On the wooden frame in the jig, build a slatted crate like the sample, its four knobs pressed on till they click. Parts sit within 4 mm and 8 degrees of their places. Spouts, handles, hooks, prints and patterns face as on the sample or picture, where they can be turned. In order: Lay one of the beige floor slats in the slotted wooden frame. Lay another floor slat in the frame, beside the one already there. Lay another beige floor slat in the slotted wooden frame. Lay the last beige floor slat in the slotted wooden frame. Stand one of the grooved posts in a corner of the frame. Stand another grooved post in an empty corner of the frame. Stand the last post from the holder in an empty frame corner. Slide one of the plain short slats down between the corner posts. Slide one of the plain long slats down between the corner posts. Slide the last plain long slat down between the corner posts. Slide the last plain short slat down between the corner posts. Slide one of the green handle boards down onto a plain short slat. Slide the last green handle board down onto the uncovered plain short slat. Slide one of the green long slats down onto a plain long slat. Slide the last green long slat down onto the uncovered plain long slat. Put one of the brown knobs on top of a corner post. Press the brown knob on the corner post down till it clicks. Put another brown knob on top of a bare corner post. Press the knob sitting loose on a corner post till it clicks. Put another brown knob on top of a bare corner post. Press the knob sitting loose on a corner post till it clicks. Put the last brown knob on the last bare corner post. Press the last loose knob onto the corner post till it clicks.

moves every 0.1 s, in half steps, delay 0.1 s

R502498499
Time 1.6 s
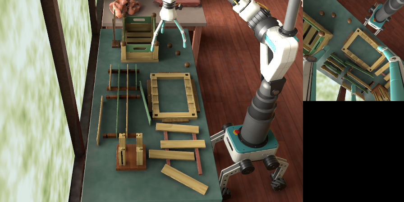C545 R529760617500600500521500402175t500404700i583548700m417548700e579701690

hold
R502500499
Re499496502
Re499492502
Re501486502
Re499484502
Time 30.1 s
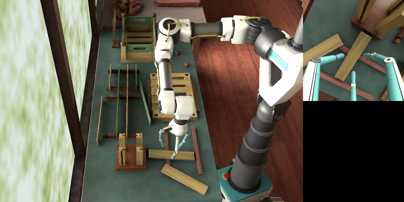C545 R537821494490599500496500600072t500458699i536521699m463521699e530715574

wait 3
R502498501
hold
hold
R504502501
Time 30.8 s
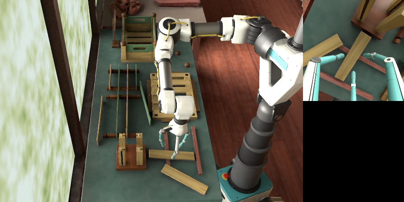C545 R537821494490599500496500600072t500458699i536521699m463521699e530715575

R504506501
R504516501
R502524501
R502530501
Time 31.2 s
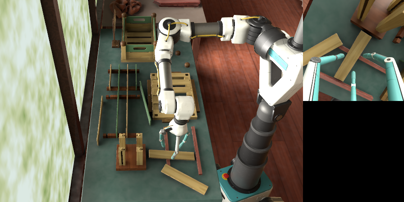C545 R537822494490599500496500600072t500458699i536521699m463521699e530715575

R502530501
R502522499
R502514499
hold
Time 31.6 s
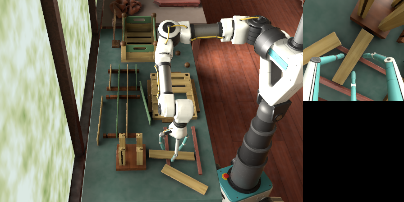C545 R537827494490599500496500600072t500458699i536521699m463521699e530719574

hold
hold
hold
Rt500505500
hold
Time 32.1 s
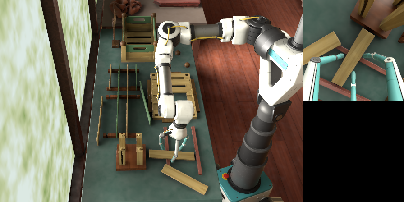C545 R537828494490599500496500600071t500458699i536521699m463521699e530719574

Rt500505500
Rt500505500
Rt500505500
Rt500505500
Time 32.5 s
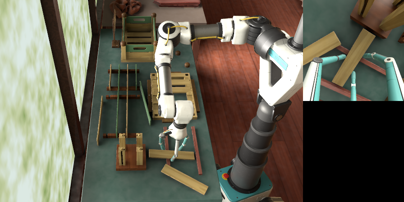C545 R537828494490599500496500600067t500465700i536522699m463521699e530719574

hold
Ri500499500
Rt500503500i500498500
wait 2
R502486499
R502472501
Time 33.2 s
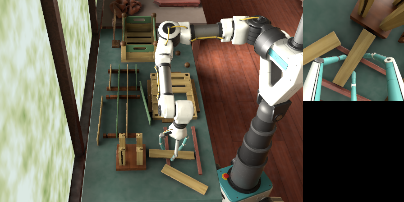C545 R537828494490599500496500600066t500467700i536522699m463522699e530719574

R502454513
R505442533
R505438573501500498500
R507444611499500496500
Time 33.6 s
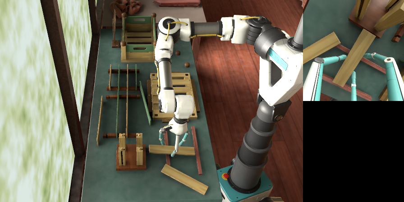C545 R537820499490599500496500600066t500467700i536522699m463522699e530714580

R507456644500498494500
R509470659500498494500
R510482664502498494500e550484667
R510492664502500494500e565488668
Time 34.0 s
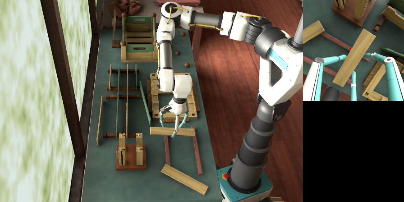C545 R538814521493600499495501600066t500467700i536522699m463522699e533711600

R510498664502500494500
R510502664502500494500
R510504664502500494500
R510508664502498494500
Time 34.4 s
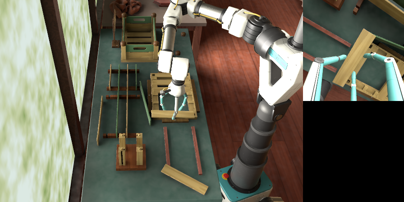C545 R539814548496600499495501600066t500467700i536522699m464522699e545709628

R509514659502498494500
R511522652
R509530630503500497500
R508534605503500497500
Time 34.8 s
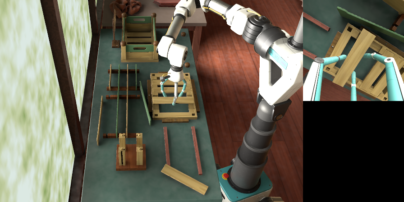C545 R540817575499600499494501600066t500467700i536522699m464522699e567713652

R504536570
R503532540
R502522515
hold
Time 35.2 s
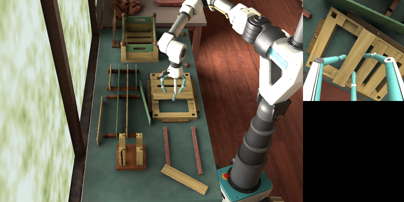C545 R541824587500600500494500600066t500467700i536522699m464522699e578715660

R502502499
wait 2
R502500499
R502504499498502499500
R502506499
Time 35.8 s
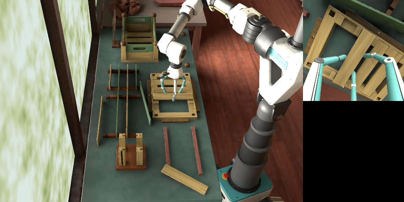C545 R541824588500600500494500600066t500467700i536522699m464522699e578715659

hold
R502504499
R503506497
R502510499
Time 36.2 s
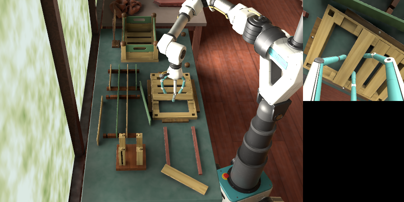C545 R541825587500600499495501600066t500467700i536522699m464522699e578715659

R502512499
R502510499
hold
hold
